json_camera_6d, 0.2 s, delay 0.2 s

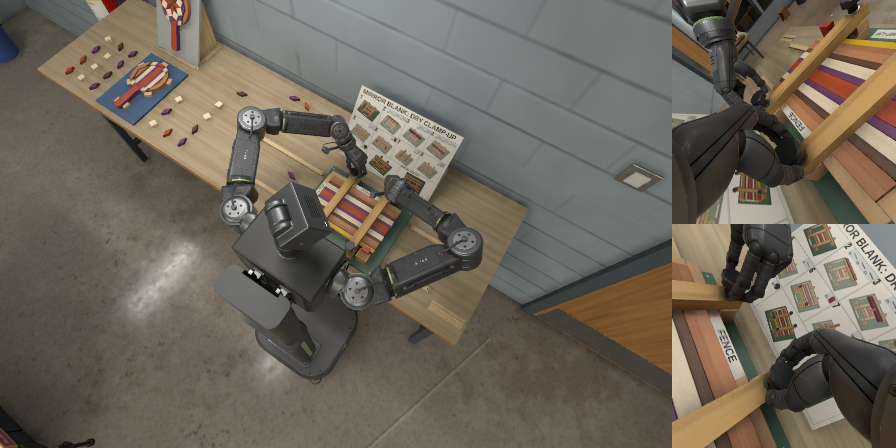R 194 -120 1411, 0 41 91, 8 -91 41, 32, tips 12 17 105, 20 61 106, 5 62 106, -8 33 49, -18 33 45. L 73 -200 1445, 0 38 92, -76 -60 24, 32, tips 14 -17 105, 21 -62 106, 6 -61 106, -8 -34 49, -18 -34 45. Base. Camera 1355, 0 -39 -92
{"right": {"position": [0.194, -0.120, 1.411], "rotation": [-0.997, -0.069, 0.036, 0.078, -0.910, 0.407], "gripper": 0.032, "thumb": [0.012, 0.017, 0.105], "index": [0.020, 0.061, 0.106], "middle": [0.005, 0.062, 0.106], "ring": [-0.008, 0.033, 0.049], "little": [-0.018, 0.033, 0.045]}, "left": {"position": [0.073, -0.200, 1.445], "rotation": [-0.645, 0.705, -0.297, -0.765, -0.596, 0.245], "gripper": 0.032, "thumb": [0.014, -0.017, 0.105], "index": [0.021, -0.062, 0.106], "middle": [0.006, -0.061, 0.106], "ring": [-0.008, -0.034, 0.049], "little": [-0.018, -0.034, 0.045]}, "base": [0.000, 0.000, 0.000]}

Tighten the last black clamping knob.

{"right": {"position": [0.195, -0.121, 1.410], "rotation": [-0.793, 0.561, -0.237, -0.609, -0.727, 0.319], "gripper": 0.042, "thumb": [0.012, 0.013, 0.105], "index": [0.020, 0.067, 0.106], "middle": [0.005, 0.067, 0.105], "ring": [-0.008, 0.033, 0.052], "little": [-0.018, 0.033, 0.046]}, "left": {"position": [0.071, -0.200, 1.444], "rotation": [0.034, 0.920, -0.390, -0.999, 0.032, -0.012], "gripper": 0.041, "thumb": [0.013, -0.012, 0.105], "index": [0.020, -0.065, 0.106], "middle": [0.006, -0.066, 0.105], "ring": [-0.008, -0.034, 0.053], "little": [-0.018, -0.033, 0.048]}, "base": [0.000, 0.000, 0.000]}
